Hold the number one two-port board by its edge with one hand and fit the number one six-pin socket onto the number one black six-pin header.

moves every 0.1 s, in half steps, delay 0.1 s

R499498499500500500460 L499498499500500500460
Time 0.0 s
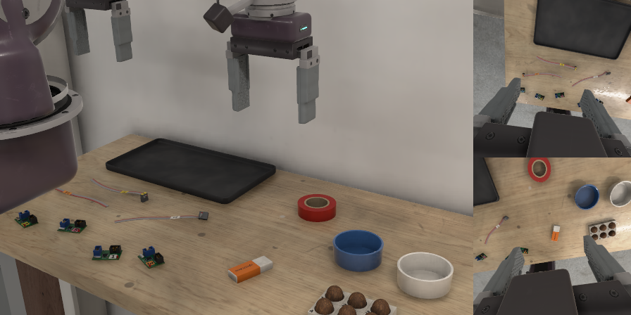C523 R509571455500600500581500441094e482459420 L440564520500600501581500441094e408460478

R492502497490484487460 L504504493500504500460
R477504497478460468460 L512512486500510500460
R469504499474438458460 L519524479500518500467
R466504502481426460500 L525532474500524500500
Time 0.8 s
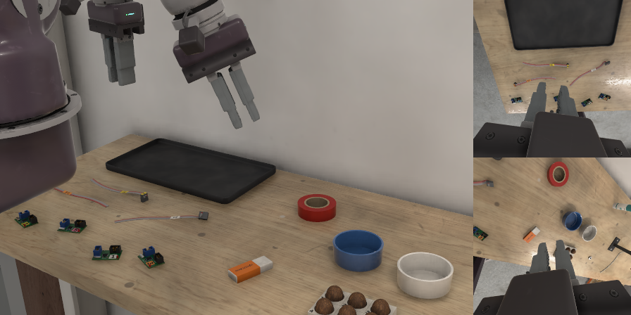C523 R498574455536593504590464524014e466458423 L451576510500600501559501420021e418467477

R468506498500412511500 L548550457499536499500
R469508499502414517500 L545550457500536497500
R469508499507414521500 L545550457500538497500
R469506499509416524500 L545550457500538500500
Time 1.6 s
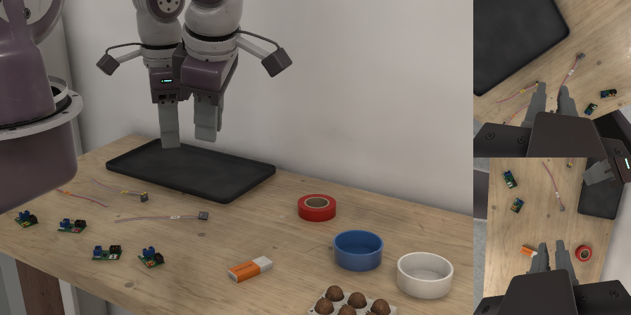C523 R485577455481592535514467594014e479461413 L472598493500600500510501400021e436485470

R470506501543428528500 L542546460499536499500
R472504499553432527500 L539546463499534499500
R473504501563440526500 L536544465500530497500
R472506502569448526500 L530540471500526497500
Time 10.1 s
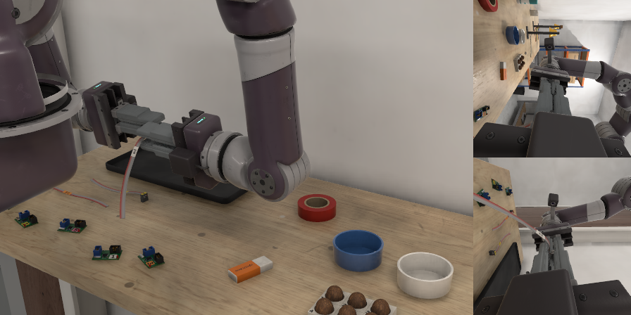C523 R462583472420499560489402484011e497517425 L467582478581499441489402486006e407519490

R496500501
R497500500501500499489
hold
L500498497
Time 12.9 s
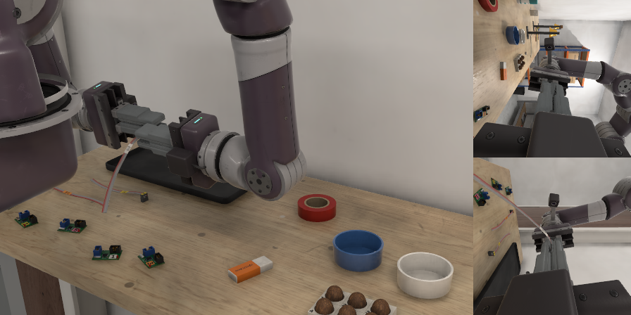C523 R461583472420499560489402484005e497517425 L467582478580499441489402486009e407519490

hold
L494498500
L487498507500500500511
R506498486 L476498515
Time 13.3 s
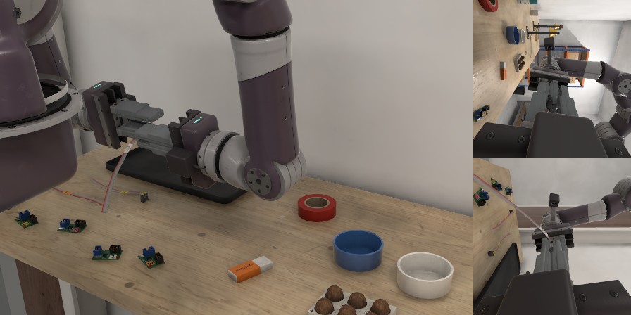C523 R461583472420499560489402484005e497517425 L466582478581499441489402486031e406519491

R515498466496502498500 L466498522
R521500452475504494500 L469506511518490499500
R522500448445508483500 L476520487547476500500
R521498447426514477500 L480530467568468504500
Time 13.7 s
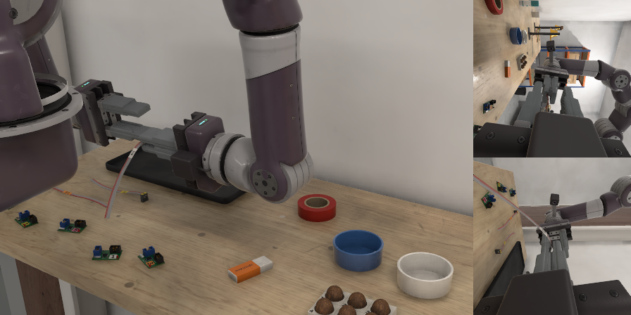C523 R465584466422509562486401496005e500507419 L461583481584504445490403477031e401514491

R520498445421520476500 L477532461576468513500
R520500448423528474500 L475536460579474522500
R522502451427534473500 L477540461577480532500
R518500464445528477500 L474542461574488543500
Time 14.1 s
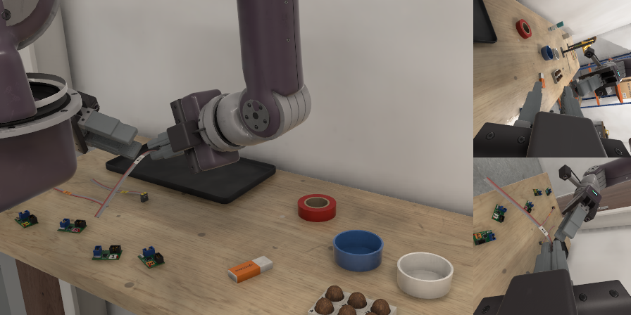C523 R470583455439555557474418551005e494482413 L457590474590535476508430429031e400500478

R509500480472512488500 L473542460569494553500
L473542460562504562500
L474542461552512569500
L474542461541522575500
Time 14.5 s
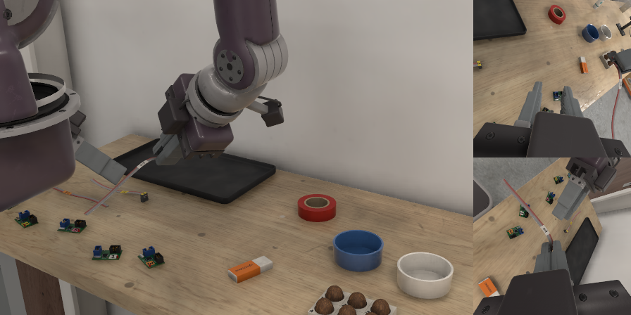C523 R472584451448569551474431567005e491476412 L452600466569573503528478406031e408488457

L475540463526528577500
L480542464511534575500
R497498500 L485546464497538575500
L491548476491532561500
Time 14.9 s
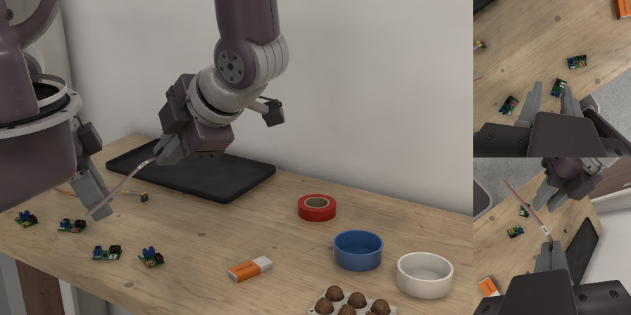C523 R472584451448569551474431567005e491476412 L447609458523597507510504401031e418487448

L496546487491520537500
L499534496494508514500
L499514499498502504500
hold
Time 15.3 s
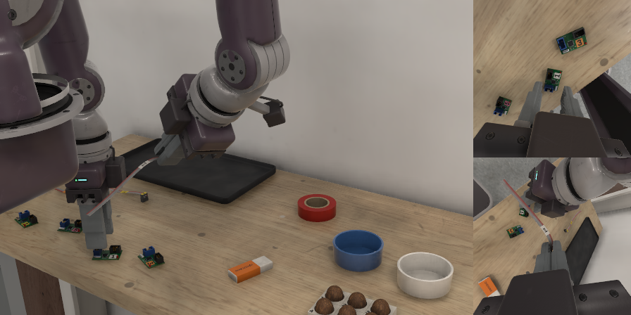C523 R472584452448569551474431567005e491476412 L446618455500600500497500400031e427494449

hold
hold
hold
hold
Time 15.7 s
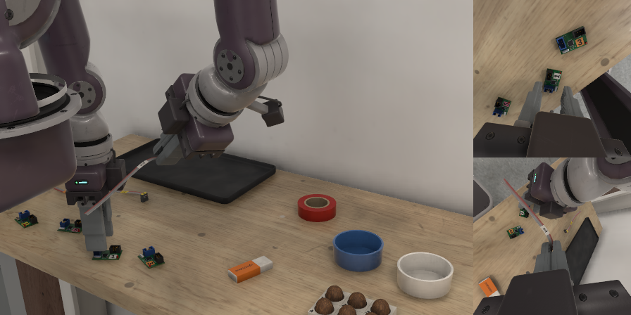C523 R472584451448569551474431567005e491476412 L446618455500600500497500400031e427494449

R496498501 L499498501
hold
hold
hold
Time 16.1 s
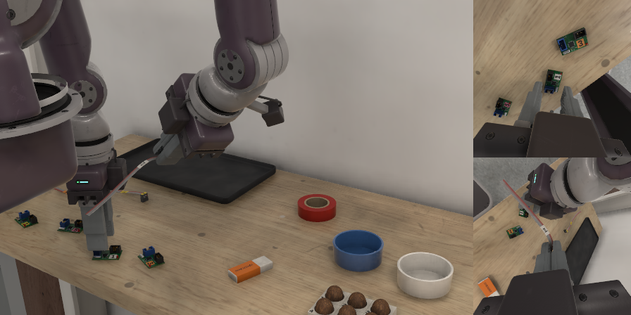C523 R471584452448569551474431567005e491476412 L446618455500600500497500400031e427494449

L500514500499502499500
L501526499
L501528499
L499520499501502499496
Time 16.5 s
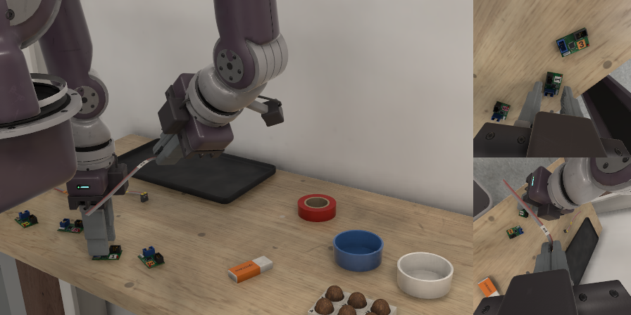C523 R472584452448569551474431567005e491476412 L446621455500600500496500400031e428498450

L497512500
L497506500500500500492
L499502499
L499502499500500500494
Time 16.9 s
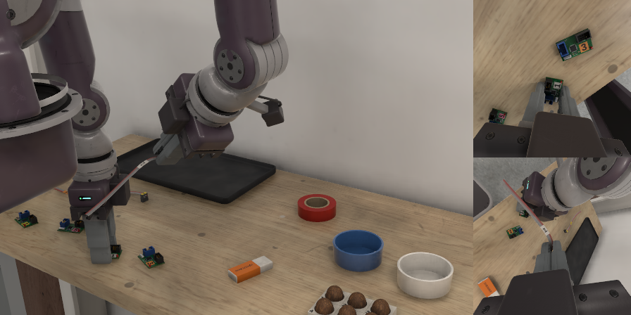C523 R471584452448569551474431567005e491476412 L446624455500600500496500400025e429499450

hold
L499502499499500499490
L499502499499500499490
L499498499500500500490
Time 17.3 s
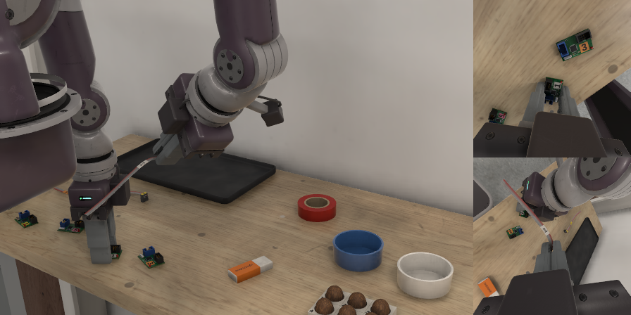C523 R471584452448569551474431567005e491476412 L446624455501600500496500400024e429499450

L499478499
L499452499499502499500
L504430504495512489500e453442500
Re500500500 L511420512489522477500e411448502
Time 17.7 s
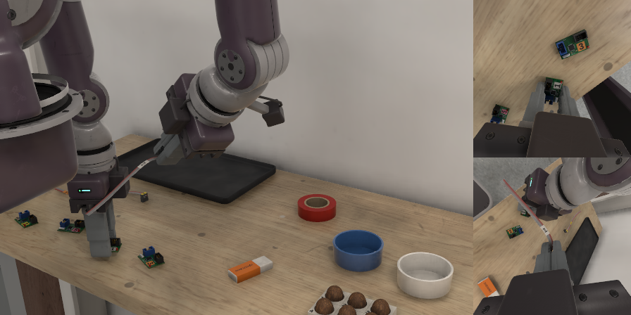C523 R472584452448569551474431567005e491476412 L447618455502600499494499400024e424492449

L525430520487528466500
L539446529485534459500
L550456535487536454500e458500532
R497500503e504500504 L563460543490538449500e483506543
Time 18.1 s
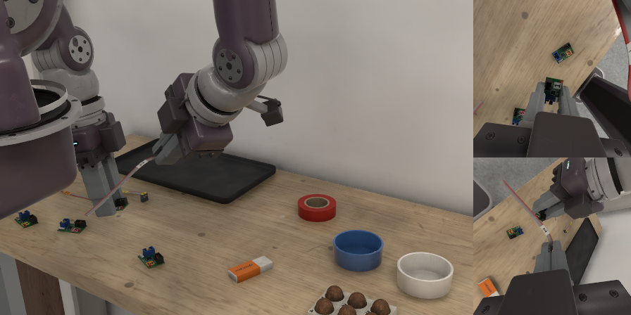C523 R471583452448569551474431567005e491476412 L453604460526596487471495404024e407489452

R494500506 L572464550494540445500
R487500507 L565466548497534445500e489534544
R483496508 L553468541500528450500
R481496509 L540474531502522459500e506524538
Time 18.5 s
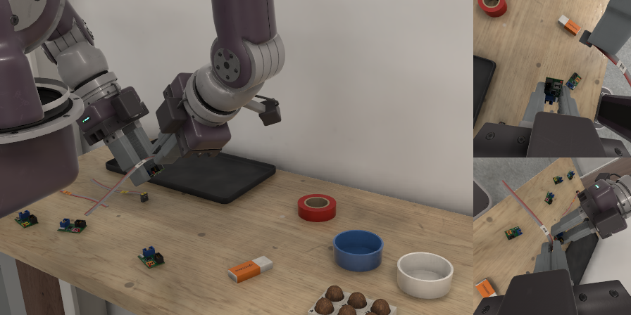C523 R470584453448569551474431567005e489476414 L467597470553580473447506415024e405494461

R481498509 L531480523502516468500e509518533
R483500511499500499500 L518490513
R486496514496504501500 L506498503500502494500
R495488532480526519500
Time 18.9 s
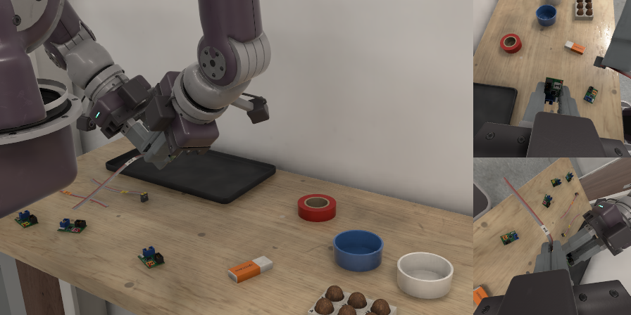C523 R466583456449570550474432569005e486475416 L473594475564570468442518421024e407497466

R504486551465552539500
R511482558456564547500 L497498500
R516482554455566548500
R512486544456564547500 L499498499
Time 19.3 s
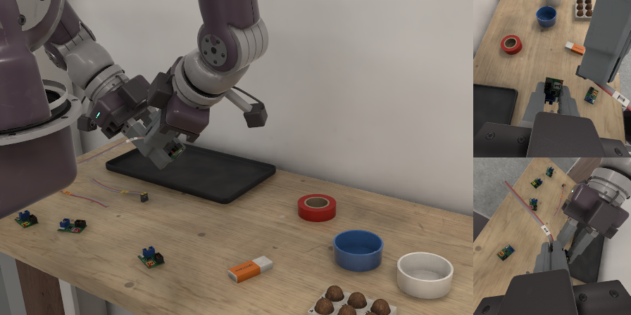C523 R468581466448569551519451585005e486474422 L472594475564569468442518421024e406497466

R508494534461558543500
R501502524472538529500
R497508517488518514500
R496510510
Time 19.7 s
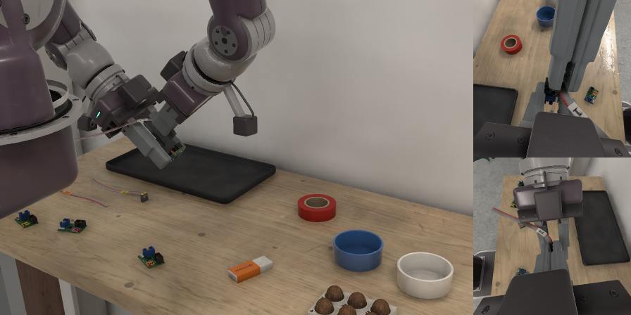C523 R469580473448568552557482580005e487476426 L472594474564570468442518421024e406496466

R497508506500502500500
hold
hold
R499498499
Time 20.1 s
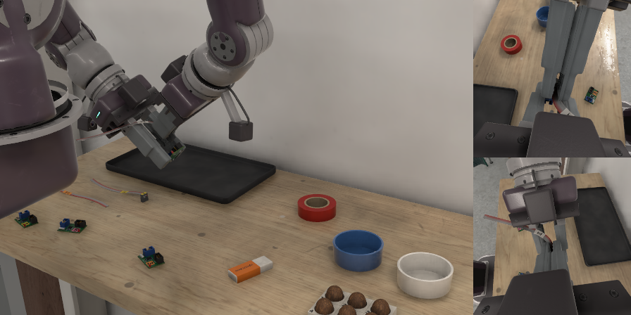C523 R469582475448568553558483579005e487477427 L472594474564569468442518421024e406497466

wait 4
L499498496
hold
hold
hold
R497504503497502503500
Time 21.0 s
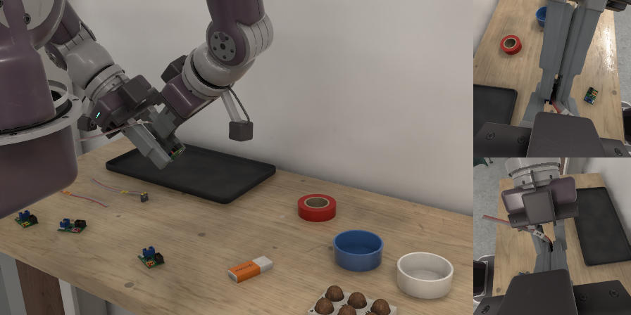C523 R469582475448568553558483579005e487477427 L472594474564570468442518421024e406496465

R498508507497504506500
R498510507
R501506504
R500504500
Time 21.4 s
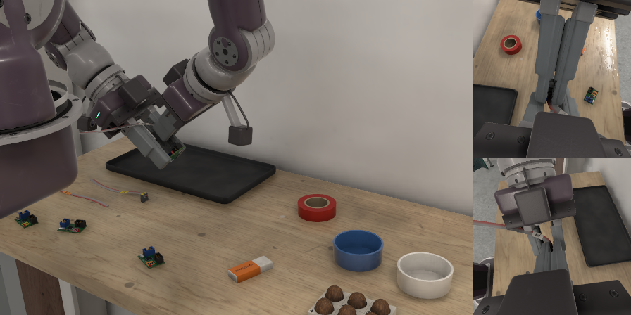C523 R469584476447567552560485579005e487479428 L472594474564570468442518421024e406496465

hold
R499500499
hold
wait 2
R500500500499500499500
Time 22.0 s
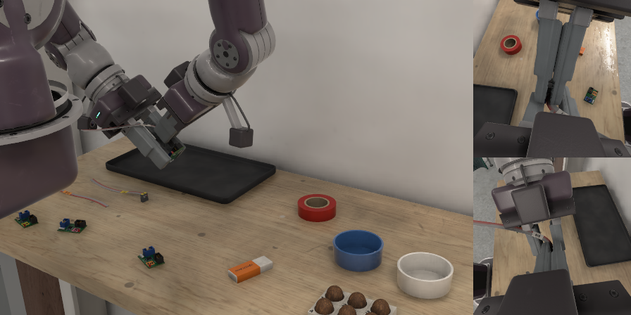C523 R469584476448567552560485579005e487479429 L472594474564569468442518421024e406496465

R500502500
R501502501500502497500
R501502501
R503502500499502499500
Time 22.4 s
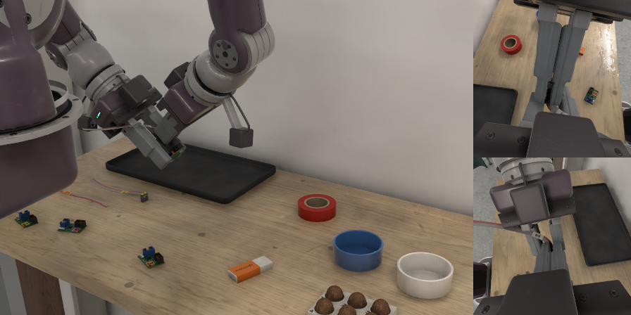C523 R469585477449568552560485579005e487480429 L472594474564570468442517421024e407497465

R503504497
R503504497499502499500
hold
hold
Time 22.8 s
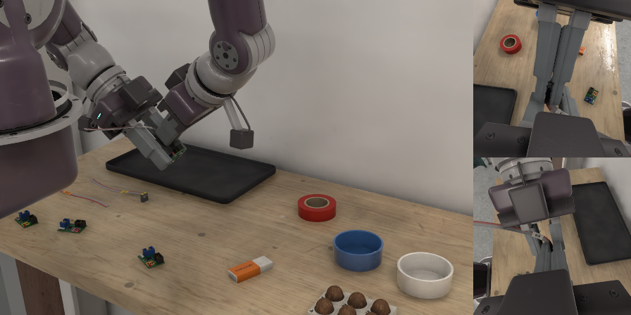C523 R469585476449568552561486578005e487480429 L473594474564570468442517421024e407497465

R500498500
R500496503
hold
R500500500
R501502499
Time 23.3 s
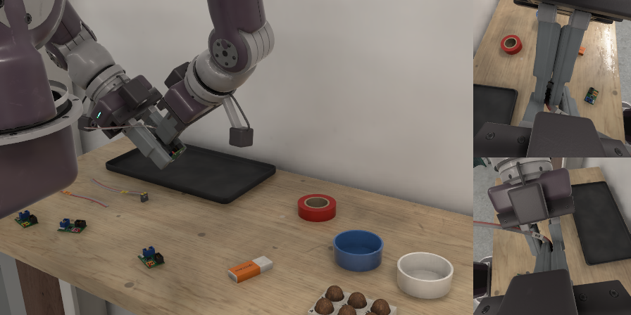C523 R469585477449569552561486578005e487479429 L472594474564570468442517421024e407497465

R503502497
hold
L496496498
hold
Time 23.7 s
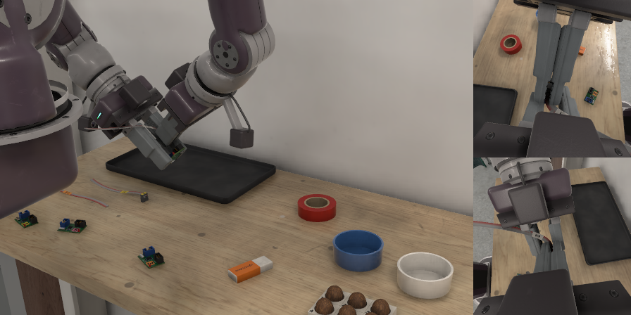C523 R469585476449568552561486578005e487480429 L473594474564570468442517421024e407497465

hold
R500498500
R499496501
hold
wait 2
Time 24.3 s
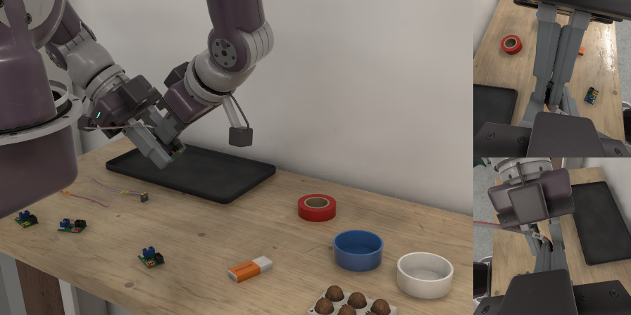C523 R469585477449569552561486578005e487479429 L472594474564569468442518421024e406497465

R500498500501500501500
R500496500504500504500
R500494500504500504500
R500494500503500503500
R500496500
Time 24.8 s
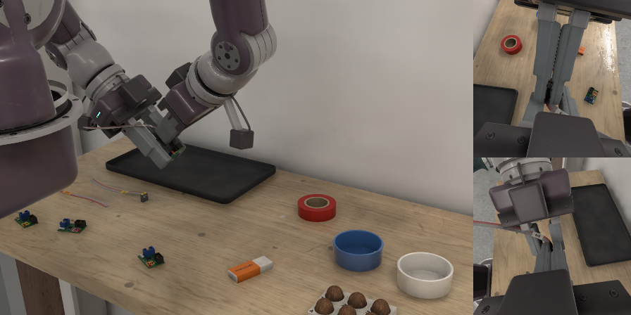C523 R469585477447567553561486578005e488480429 L472593474564569468442518421024e406496465

hold
hold
R500496497
hold
R500494497
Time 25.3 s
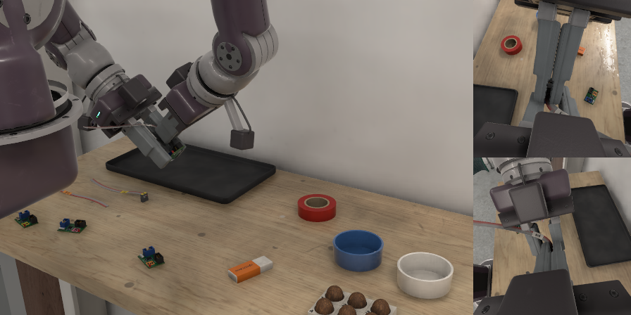C523 R469584476447566553561486578005e488480429 L472593474565569468442518421024e406496465

hold
hold
R501496501
hold
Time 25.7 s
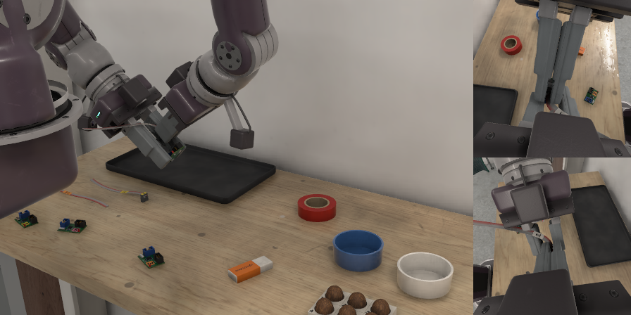C523 R469584476447566553561486578005e488480429 L472594474564569468442518421024e406496465

hold
hold
R499498499504498496500
R499500499506496492500
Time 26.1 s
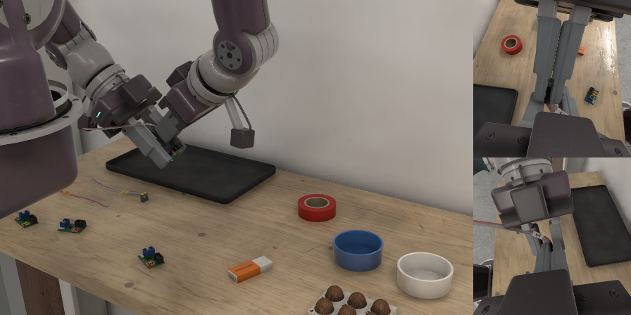C523 R469584476447566553560485579005e488480429 L472594474564569468442518421024e406496465

R499500499504496490500
R499500499503496492500
hold
hold
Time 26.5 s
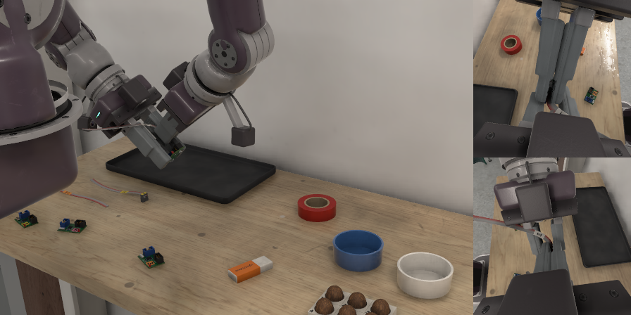C523 R469584476449568553557481580005e487479428 L472594474564569468442518421024e406497465

R497500500500500497500
R497502500502498496500
hold
hold
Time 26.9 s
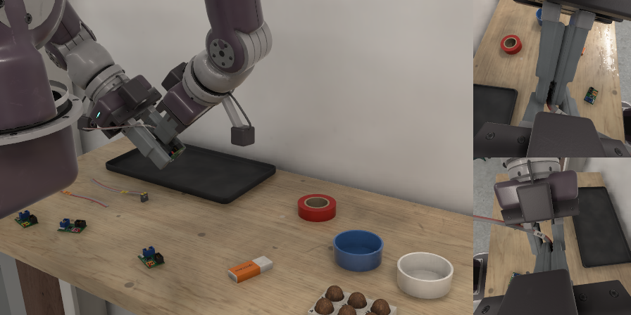C523 R469585476449568553556479580005e487479429 L472594474564570468442517421024e406497465

R501502499
hold
R501504499
R501504499
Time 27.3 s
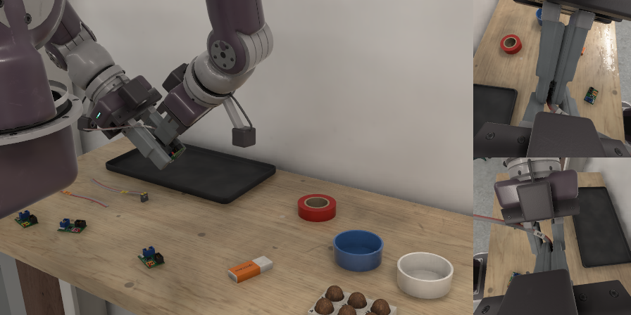C523 R469585476449568553556479580005e487480429 L472594474564570468442517421024e407497465

hold
hold
R500504497
R500506497
R503508497499502499500
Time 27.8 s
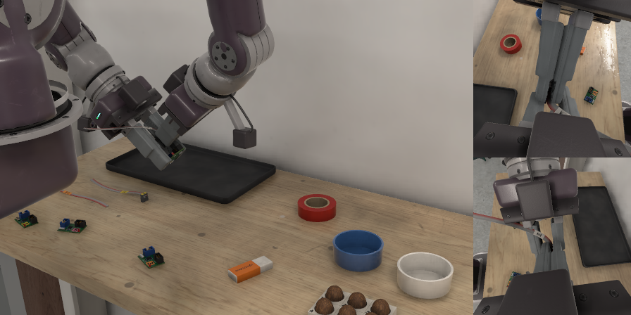C523 R469586476449568553556479580005e487480429 L472594474564570468442517421024e407497465

R503508497
R503508497497504500500
R503508497496504498500
R503508497496504498500
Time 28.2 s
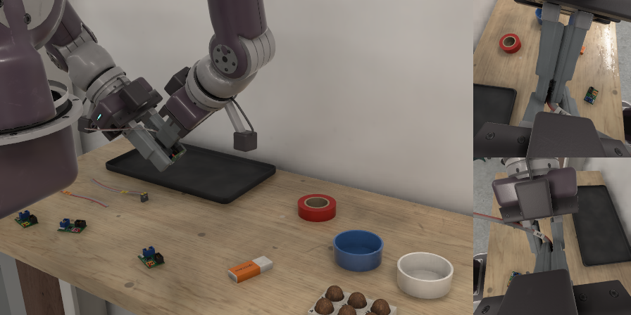C523 R470586476449568553557480580005e488481429 L472595474564570468442517421024e407497465

R503508497494504500500
R502506496
R502506496496502498500
R500502497
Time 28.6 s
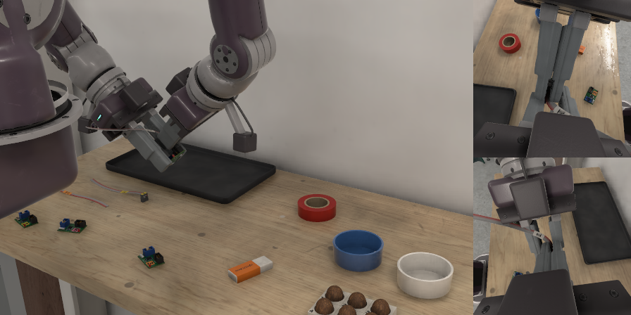C523 R470587476450569553559483579005e488481429 L472595474564570468441517421024e407497465

R499498499
R497496500
R497494500
R497496500
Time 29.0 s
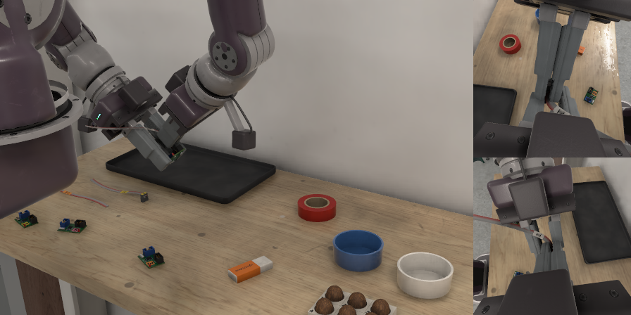C523 R470586476450569552559483579005e487480429 L472594474564570468442517421024e407497465

hold
hold
R497498497500500500510
R497498497500500500509
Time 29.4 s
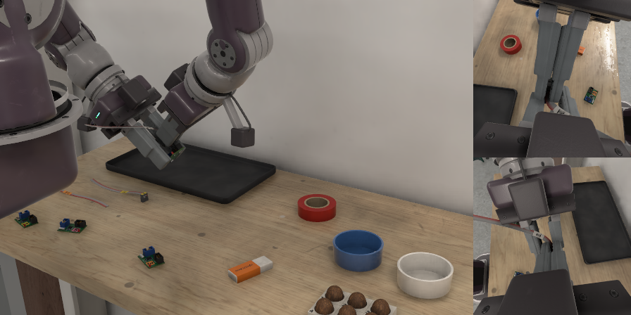C523 R470586476450570552559483579007e487479429 L472594474564570468442517421024e406497465

hold
hold
hold
R502496496
R504492493500502500520
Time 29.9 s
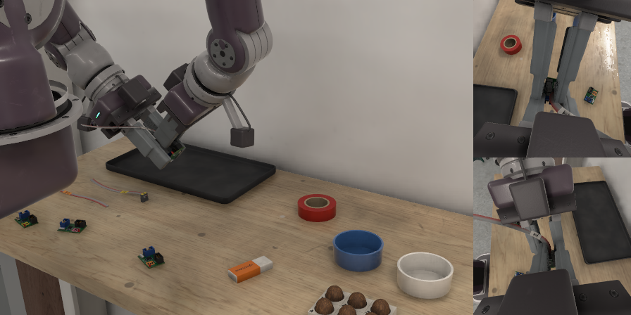C523 R470586476450570552559483579014e487479429 L472594474564569468442518421024e406497465

R510490490496508507500
R514490489488518517500
R514496489472540535500
R510502490458558549500
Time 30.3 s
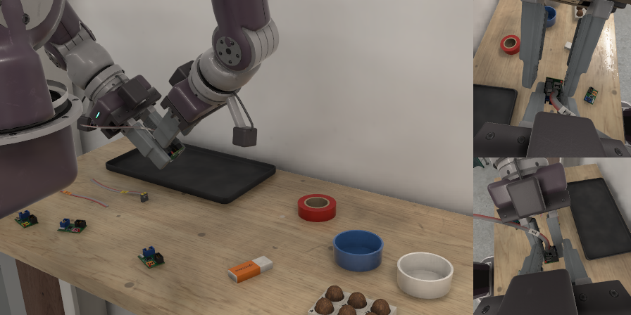C523 R472584474450569553568494573034e490478427 L472594474564569468442518421024e406496465

R506504494449568554500
R504504496449568554500
R503506494448570555500
R504506496449568557500
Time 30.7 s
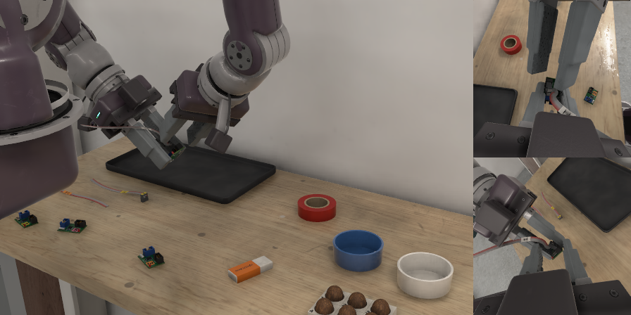C523 R474585473448567553586544527034e493480428 L472594474564570468442518421024e406496465

R503506497451566555500
R501508499454562550500
R494510503470540532500
R490512507
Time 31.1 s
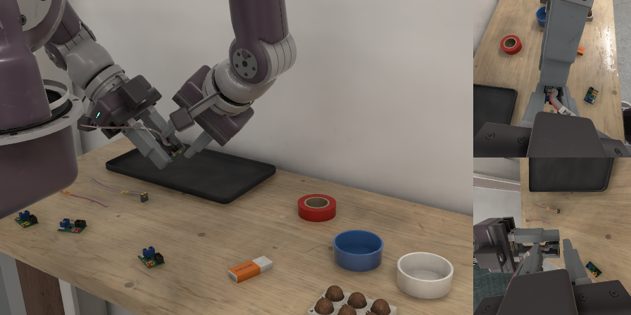C523 R475587473448566553562573470034e495482429 L472594474564570468442518421024e406496465

R490510507
R493504504501500499466
R496500501500500497500
R499500499497500497500
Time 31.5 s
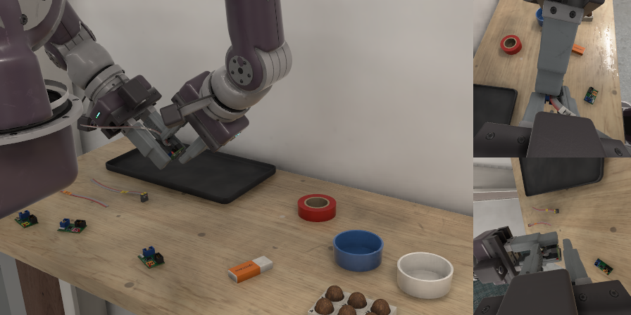C523 R473589474448566554559573467019e494483430 L472594474564570468441517421024e406496465

R497500500496500496500
hold
R496500498497500497500
R497500497496500496500
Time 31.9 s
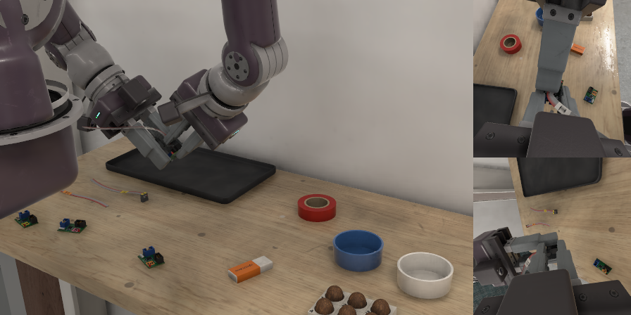C523 R473589474449568552561571466017e493482431 L472594474564570468442517421024e406497466

R497500497496502496500
R497500500496502496500
R497500500
hold
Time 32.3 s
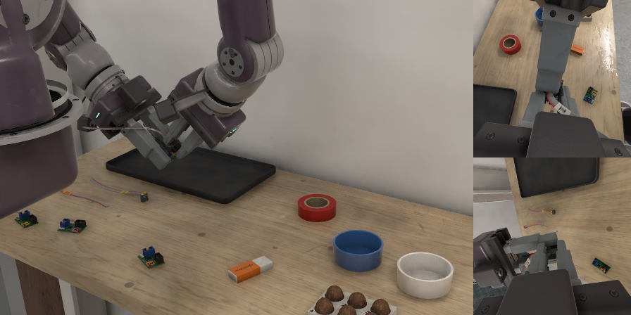C523 R473589474452571551563569464017e491481431 L472594474564569467441517421024e406497466

R499500499499500499500
hold
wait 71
R496500498499500499510
hold
